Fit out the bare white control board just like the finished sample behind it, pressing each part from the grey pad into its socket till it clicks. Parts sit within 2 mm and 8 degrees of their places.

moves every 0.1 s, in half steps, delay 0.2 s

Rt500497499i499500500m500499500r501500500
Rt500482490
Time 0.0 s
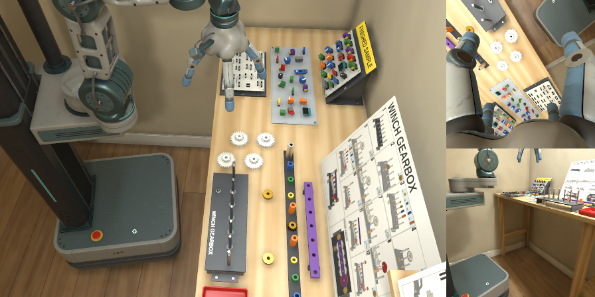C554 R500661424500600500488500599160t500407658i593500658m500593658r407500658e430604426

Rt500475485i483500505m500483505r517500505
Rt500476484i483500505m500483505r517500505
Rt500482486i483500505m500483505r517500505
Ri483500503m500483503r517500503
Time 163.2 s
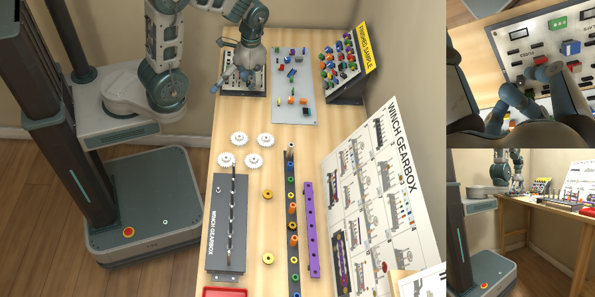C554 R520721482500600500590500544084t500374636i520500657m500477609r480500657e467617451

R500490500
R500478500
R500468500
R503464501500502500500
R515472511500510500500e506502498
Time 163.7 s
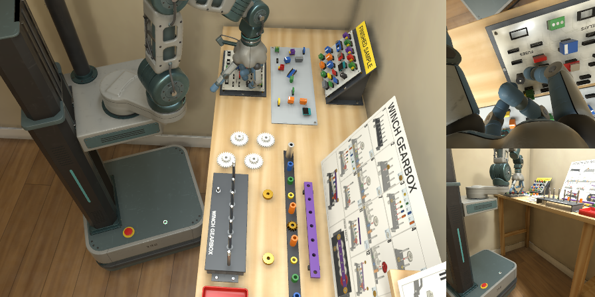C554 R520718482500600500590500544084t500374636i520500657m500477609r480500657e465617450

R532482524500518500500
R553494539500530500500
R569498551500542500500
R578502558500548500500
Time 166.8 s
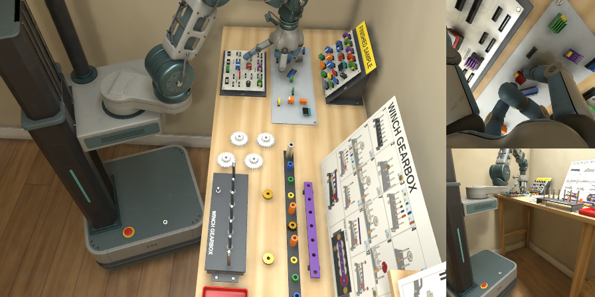C554 R550722504500600500599500483084t500374636i520500657m500477609r480500657e493627472

hold
Ri493500500r507500500
Ri485500493r515500493
Ri485500493r515500493
Ri485500492r515500492
Ri485500492r515500492
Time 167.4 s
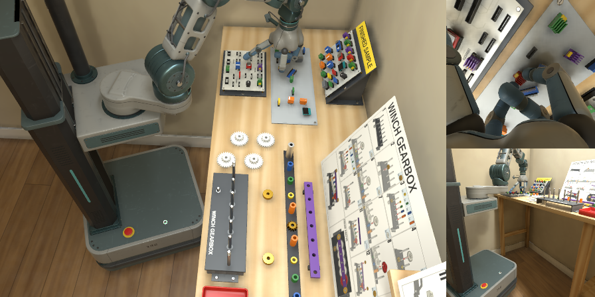C554 R550722504500600500599500483084t500374636i514500656m500477609r486500656e493627472

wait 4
R500488500
R500476500
R498464501500498500500
R497458499498494501500
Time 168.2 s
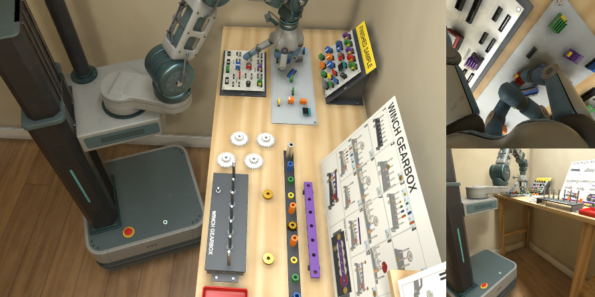C554 R550721504500600500599500483084t500374636i514500656m500477609r486500656e492626472

R493464494498482501500
R488476492500470500500
R485484491500464500500
R483490490500462500500
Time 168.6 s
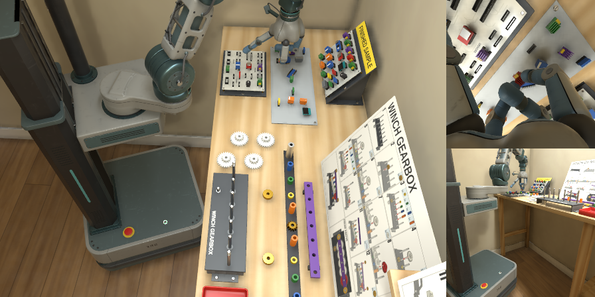C554 R549713504500600500600500493084t500374636i514500656m500477609r486500656e489624470

R484496492500462500500
R484500492499462503500
R484500492499462503500
R485500491500464500500
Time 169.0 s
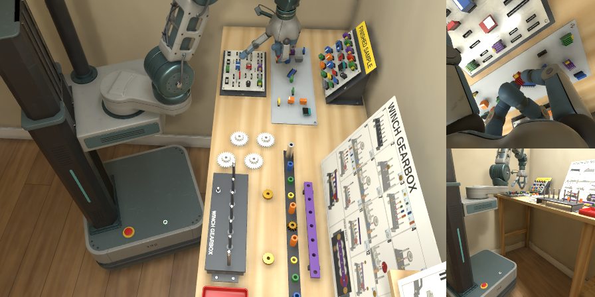C554 R546711502500600500598500521084t500374636i514500656m500477609r486500656e486623467

R485500489500464500500
R484500492500464500500
R484498494500462500500
R485500489500462500500
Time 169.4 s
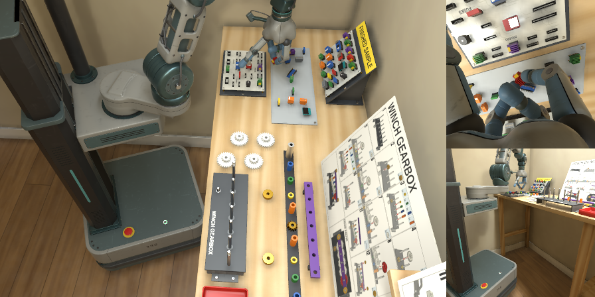C554 R542711500500600500588500548084t500374636i514500656m500477609r486500656e483622465

R485500489500464500500
R484500492500464500500
R484500492500462500500
R485500491499462503500e491502484
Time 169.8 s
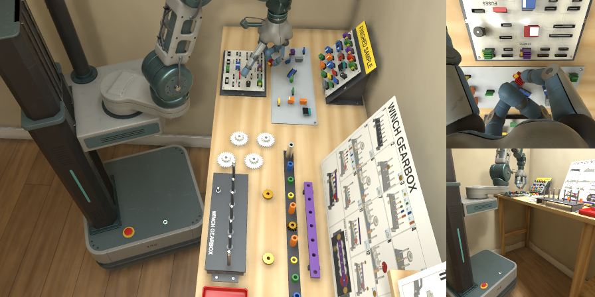C554 R539711498500600500571500570084t500374636i514500656m500477609r486500656e480621462

R485500491498464501500
R485500489500464500500
R484500492500462500500
R484498492500462500500
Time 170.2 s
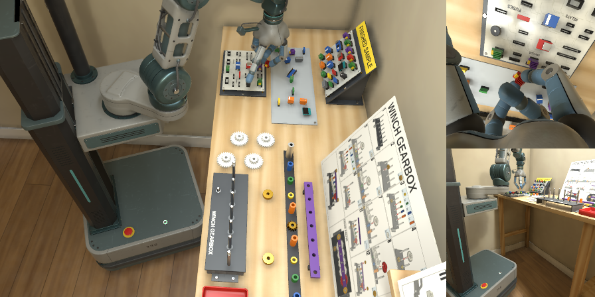C554 R535711496500600500548500588084t500374636i514500656m500477609r486500656e478621459

R485500491500464500500
R485500491501464502500
R488502492500470500500
R489506494500476500500
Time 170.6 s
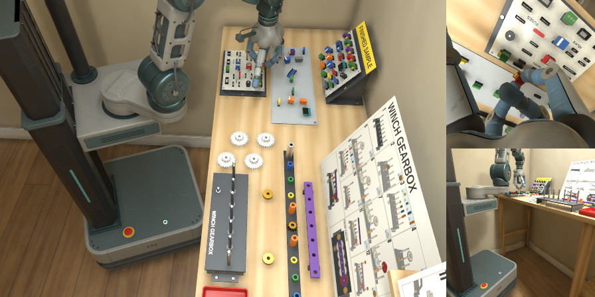C554 R532711494500600500521500598084t500374636i514500656m500477609r486500656e475620457

R493516499
R497524499
R500524500500500500500
R500518500
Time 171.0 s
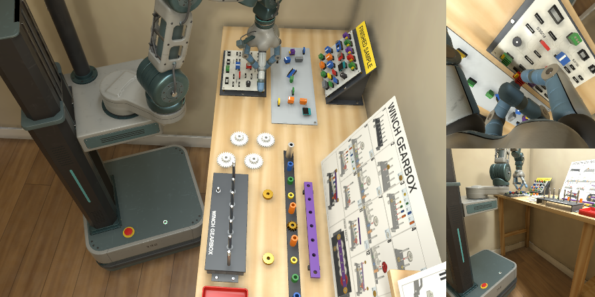C554 R530714493500600500507500600084t500374636i514500656m500477609r486500656e475620456

hold
hold
hold
R499502498
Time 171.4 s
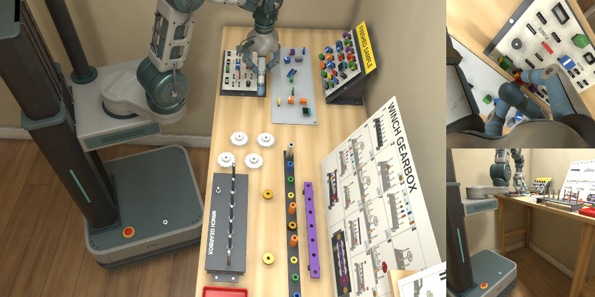C554 R530717493500600500507500600084t500374636i514500656m500477609r486500656e476620457

R501504497500498500500
hold
hold
hold
R499500503
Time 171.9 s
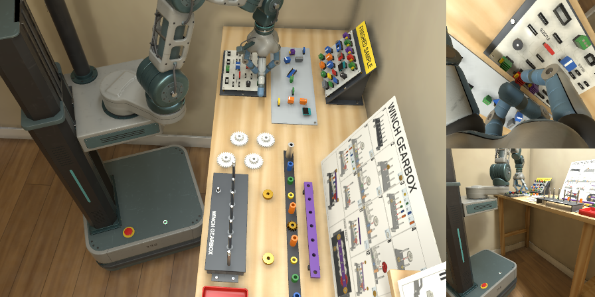C554 R530717493500600500506500600084t500374636i514500656m500477609r486500656e476620457

hold
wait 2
R500502500
R500506500
R500510500
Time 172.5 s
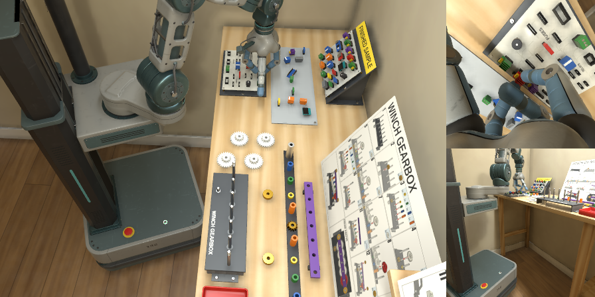C554 R530717493500600500506500600084t500374636i514500656m500477609r486500656e476620457

R500512500
R500512500
R500514500
R500518500
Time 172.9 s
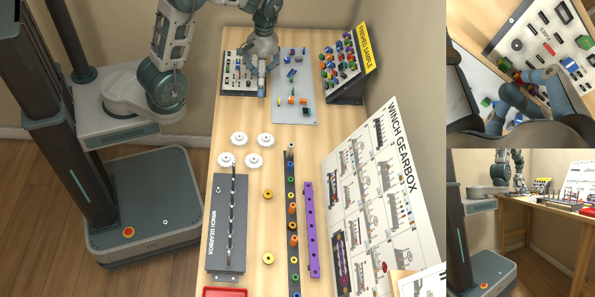C554 R530719493500600500506500600084t500374636i514500656m500477609r486500656e477621457

R500522500
hold
R499510498
R499500498
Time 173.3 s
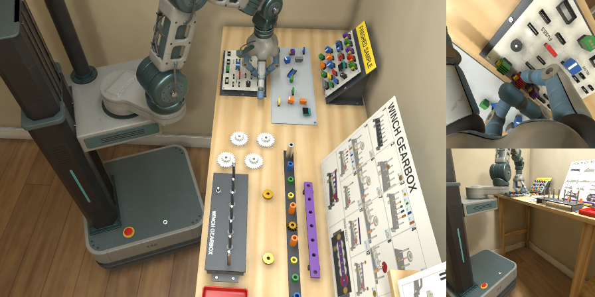C554 R530721493500600500506500600084t500374636i513500656m500477609r486500655e478621458

R499492498
R500492500
hold
R500494500
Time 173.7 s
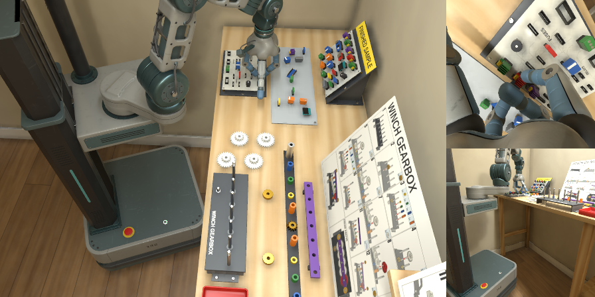C554 R530720493500600500506500600084t500374636i514500656m500477609r486500656e477621458

hold
Ri505500499r495500499
Ri507500500r493500500
hold
Ri507500500r493500500
Ri502500501r498500501
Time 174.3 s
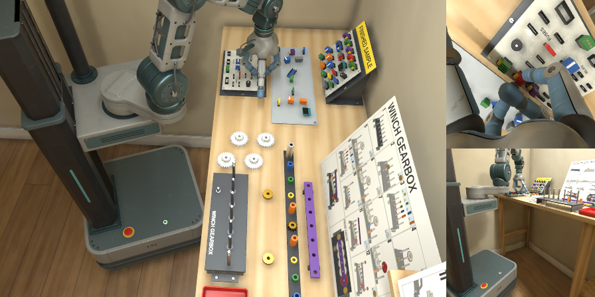C554 R530719493500600500506500600084t500374636i519500656m500477609r481500656e477621457

Ri500500501r500500501
Rr502500501
hold
hold
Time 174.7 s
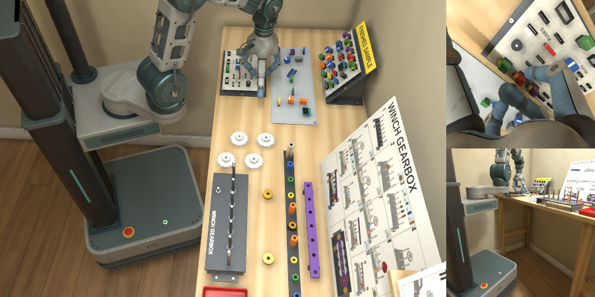C554 R530719493500600500506500600084t500374636i521500657m500477609r479500657e477621457

hold
R500490500
R500480500
R500470500
R504468498
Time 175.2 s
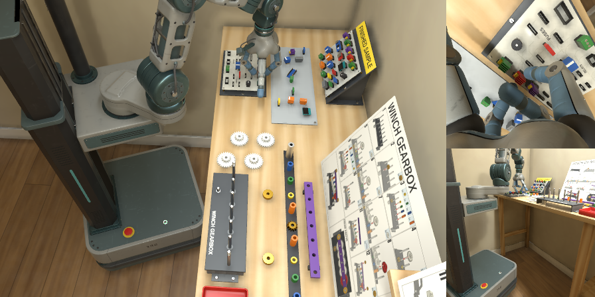C554 R530717493500600500506500600084t500374636i521500657m500477609r480500657e476620457

R518476497500504500500
R537488495500506500500
R560498494498508501500
R577500492498510501500
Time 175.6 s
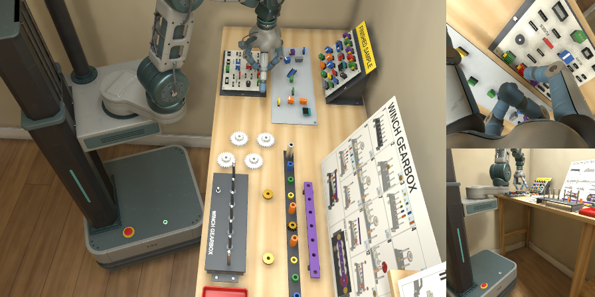C554 R534712492500600500509500600084t500374636i521500657m500477609r480500657e477620457

R583504491500512500500
R580506490502512499500
R564510493501510497500
R544512497499508498500
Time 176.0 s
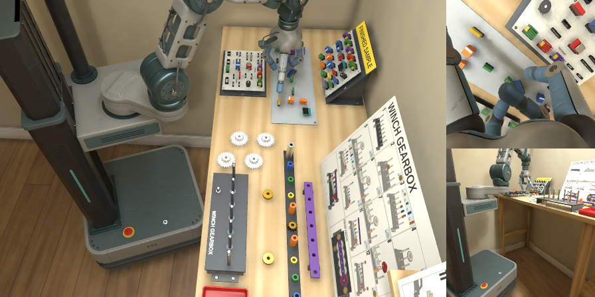C554 R551713490499600500517500599084t500374636i521500657m500477609r480500657e489626462

R522508500
hold
hold
hold
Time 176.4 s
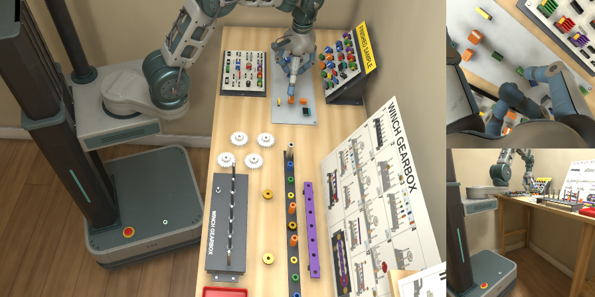C554 R557715490499600500520500598084t500374636i521500657m500477609r480500657e494628463

R500510500
R499522498
R498530501
R498532501
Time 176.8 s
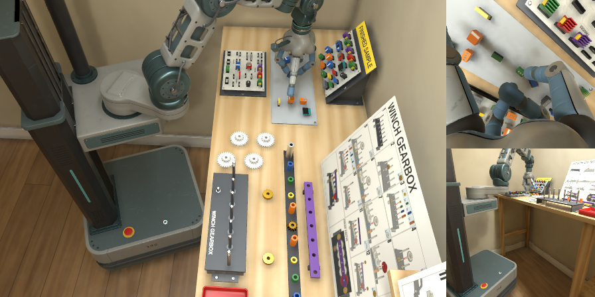C554 R557717490500600500520500598084t500374636i521500657m500477609r480500657e494628463

R500526500
R499518498
R500508500
hold
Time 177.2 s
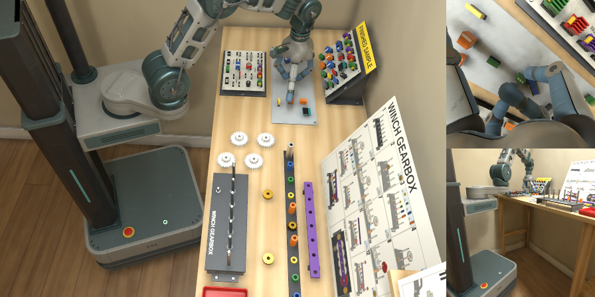C554 R557722490500600500520500598084t500374636i521500657m500477609r480500657e496630464

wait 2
Ri489500496r511500496
Ri485500493r515500493
Ri485500492r515500492
Ri486500492r514500492
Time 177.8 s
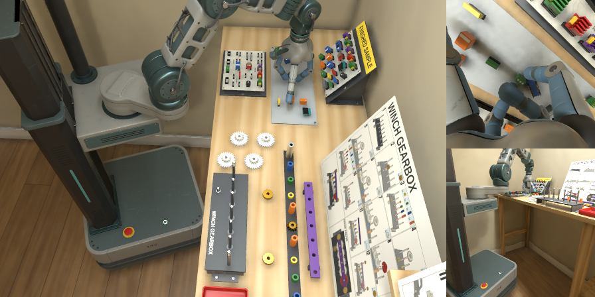C554 R557723490500600500520500598084t500374636i516500655m500477609r484500656e496630464

Ri486500492r514500492
hold
Rr514500492
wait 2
R500490500
R500478500
R498464501
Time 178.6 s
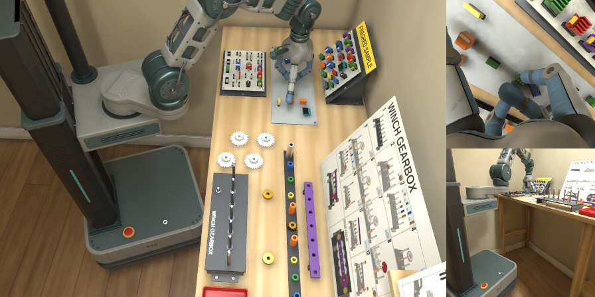C554 R557723490500600500520500598084t500374636i513500654m500477609r487500654e496629464

R496460502
R484464509e482492492
R469472519500498500500
R450482530500496500500
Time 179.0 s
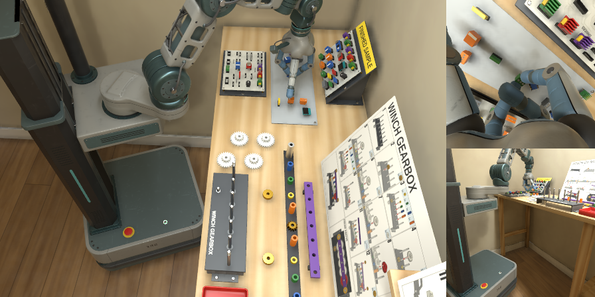C554 R556715490500600500520500598084t500374636i513500654m500477609r487500654e493627463

R433490541500494500500
R422496548500494500500
R416498552501494502500
R412500554501494502500
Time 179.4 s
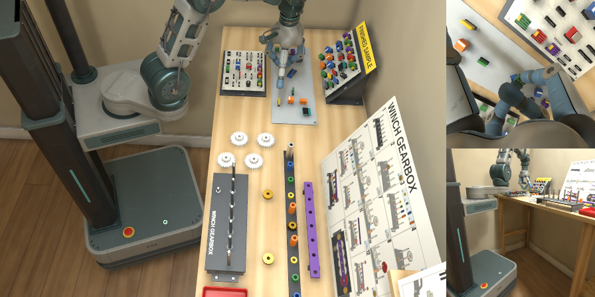C554 R544712498501600500517500599084t500374636i513500654m500477609r487500654e483623463

R412500554501492502500
R412500554501492502500
R416500552499494503500
R419500549499494503500
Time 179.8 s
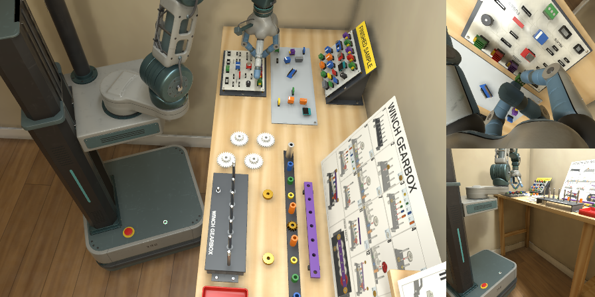C554 R525712509501600500512500599084t500374636i513500654m500477609r487500654e474620464

R425500544501494502500
R443502535500496500500
R461506525500496500500
R479514513
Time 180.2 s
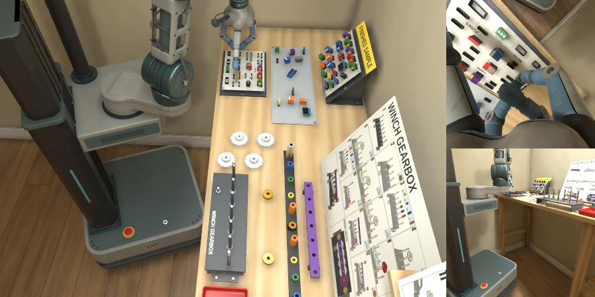C554 R508712519500600500508500600084t500374636i513500654m500477609r487500654e470618465

R493520503
R500520500
R502518499
hold
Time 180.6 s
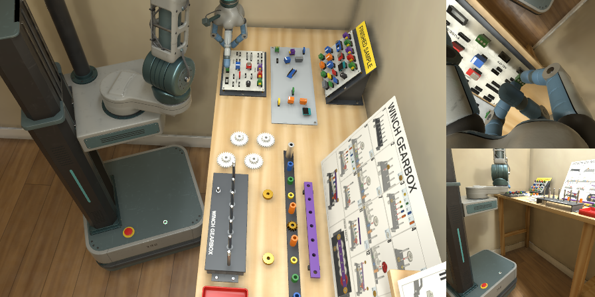C554 R505715522501600500507500600084t500374636i513500654m500477609r487500654e470619467

R500504500
R500500500
hold
R500500500
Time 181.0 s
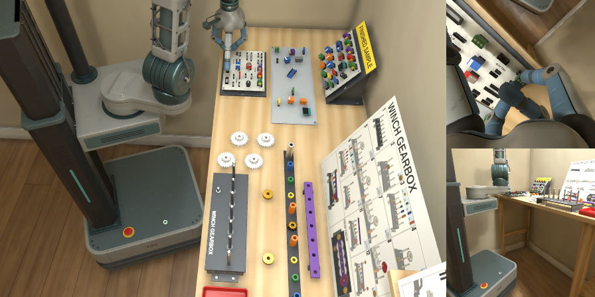C554 R505717522500600500507500600084t500374636i513500654m500477609r487500654e470619468

R500504500
R500508500
R500514500
R500516500
R500514500
R500514500
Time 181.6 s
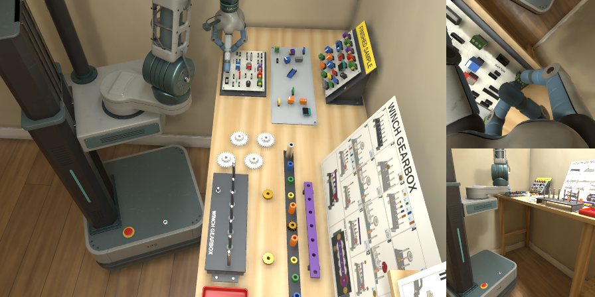C554 R505719522500600500507500600084t500374636i513500654m500477609r487500654e471619469

R500516500
R500516500
R500516500
R500514500
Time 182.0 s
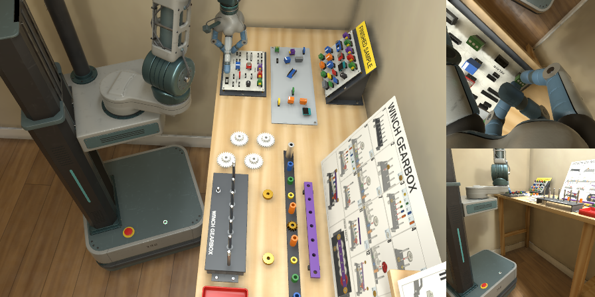C554 R505720522501600500507500600084t500374636i513500653m500477609r488500653e471619469

R500506500
R500498500
R500498500
hold
hold
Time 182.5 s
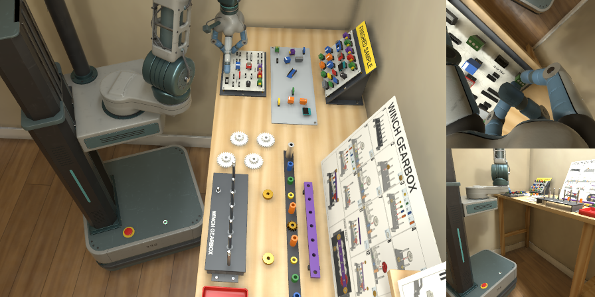C554 R505720522500600500507500600084t500374636i513500654m500477609r487500654e471619469

Ri507500499r493500499
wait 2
Ri506500501r492500501
Ri501500503r498500503
Ri496500501r503500501
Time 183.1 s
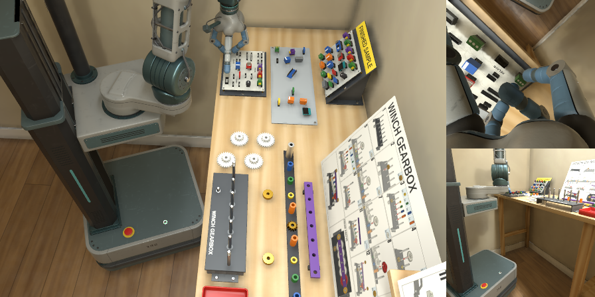C554 R505720522500600500507500600084t500374636i519500653m500477609r481500653e471619469

Ri494500501r506500501
Ri497500501r504500501
Ri499500502r501500502
Ri501500503r499500503
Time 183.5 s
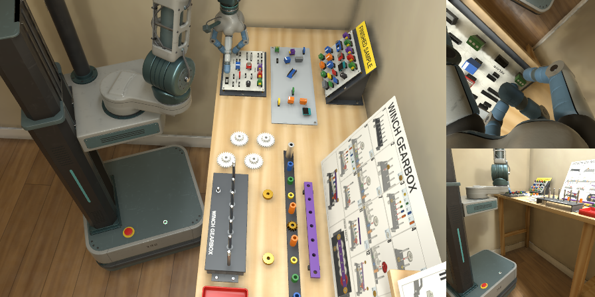C554 R505720522500600500507500600084t500374636i517500655m500477609r483500655e471619469

Ri501500502r499500502
hold
R500498500
R500490500
R500478500
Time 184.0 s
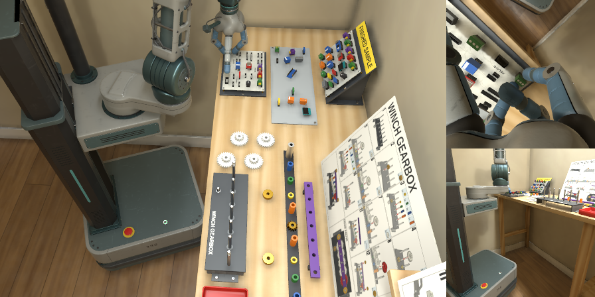C554 R505720522500600500507500600084t500374636i518500657m500477609r482500657e471619469

R499468498
R504462498
R518470490500506500500
R537482480500512500500
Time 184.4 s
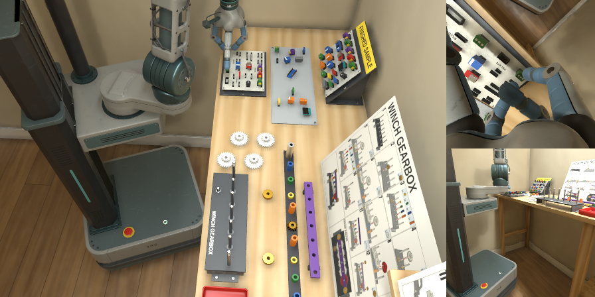C554 R505713522500600500507500600084t500374636i518500657m500477609r482500658e469618466

R562492466501518502500
R581498455500524500500
R597502447500530500500
R604502442500534500500
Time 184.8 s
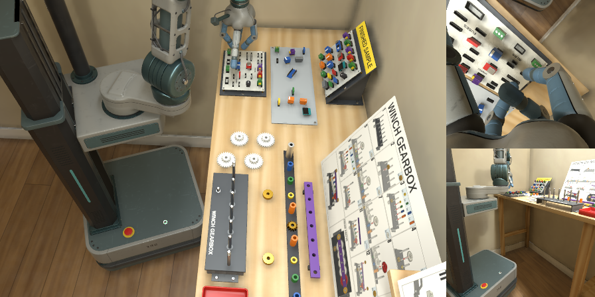C554 R517711515500600500520500598084t500374636i518500657m500477609r482500657e472619465

R609500439500534500500e552520496
R608500442499534498500e554522495
R597500447499530498500
R583500455499526498500
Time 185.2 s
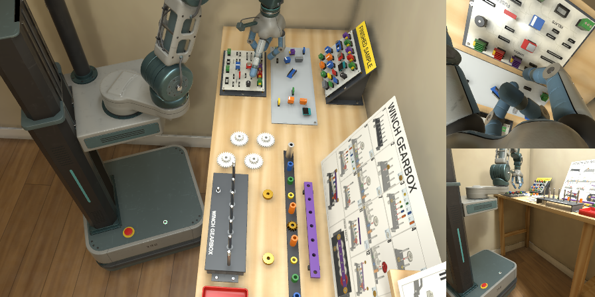C554 R540711502499600500544500590084t500374636i518500657m500477609r482500657e484623465

R562500466499520498500
R540500477499514498500
R520500492
hold
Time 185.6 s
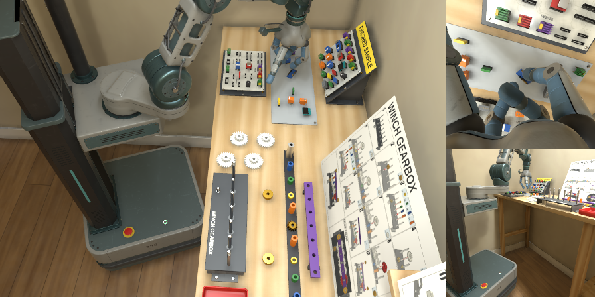C554 R554711494499600500557500582084t500374636i518500657m500477609r482500657e492627464

hold
hold
Rt500503503i504500500m500499492r496500500
Rt500517513
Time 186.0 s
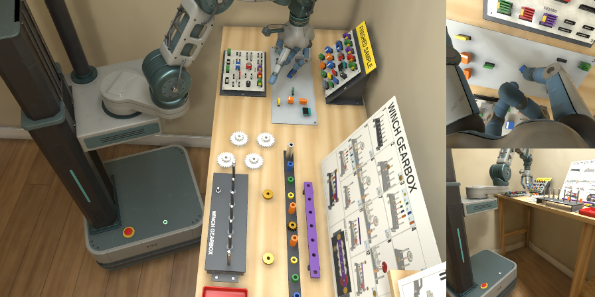C554 R555711494500600500558500582084t500374636i518500657m500477609r482500657e492627465

Rt500526518i504500500
Rt500523515m500500494
Rt500529513
Rt500530510
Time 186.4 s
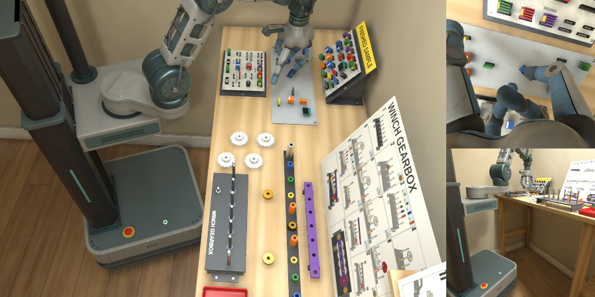C554 R555711494500600500558500582060t500397652i522500658m500476601r478500658e492627465

Rt500530508
Rt500531504
Rt500531501
Rt500530499
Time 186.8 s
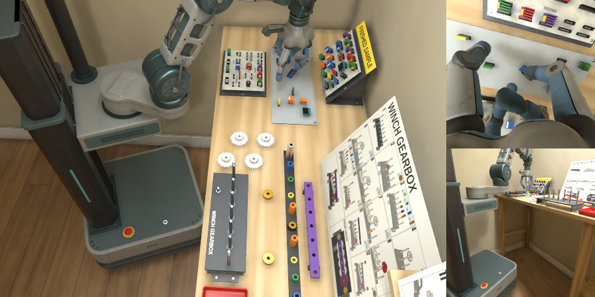C554 R555711494500600500558500582024t500433663i522500658m500477599r478500658e492627465

Rt500530495
Rt500529492
R499500498502500499500t500528490
R499500498505500496500t500523491
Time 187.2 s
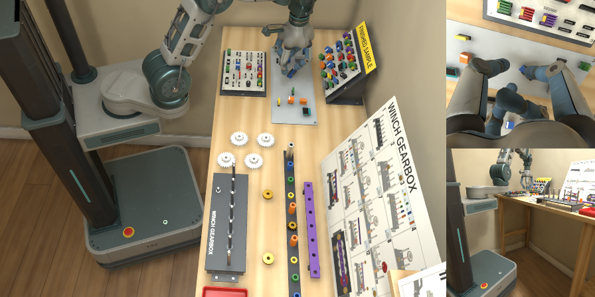C554 R555711494500600500558500582000t500472659i522500658m500477599r478500658e492627465

R499500498508500494500t500520491
R497502497517500489500t500518491
R496502495524500484500t500517491
R494502492530500479500t500516490
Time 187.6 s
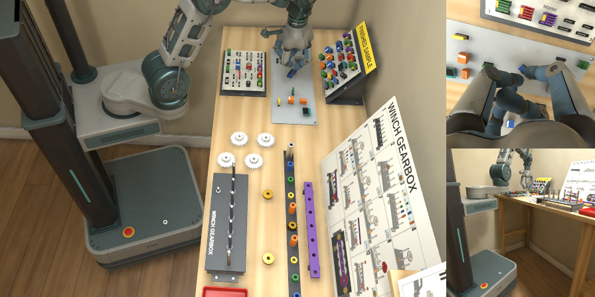C554 R555712494505600507558492581000t500499648i522500658m500477599r478500658e489625461

R495506493536500476500t500513492
R494510492539500475500
R494512492539500473500t500507495
R495514493539500473500
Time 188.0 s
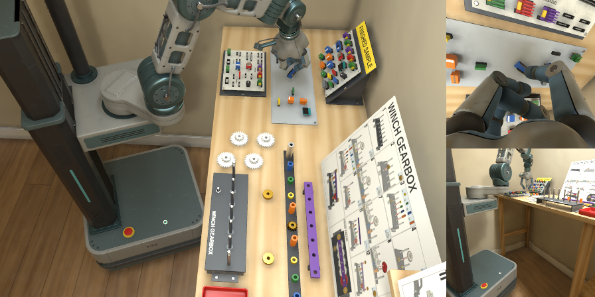C554 R555713493522593530554463576000t500512641i522500658m500479598r478500658e481622449

R495516493538498476500
R495516493534498477500t500505496
R496514495528500480500
R497510497522500484500
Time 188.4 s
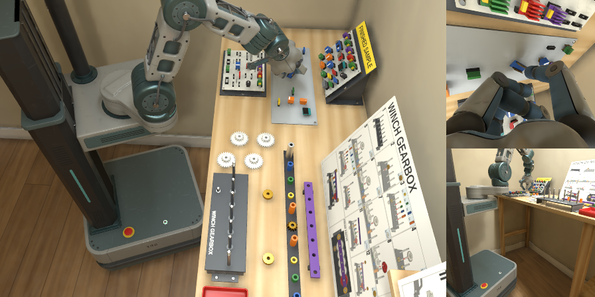C554 R554716493537577553544436563000t500513640i522500658m500479598r478500658e477622440

R498508496516500491500
hold
hold
R500500500
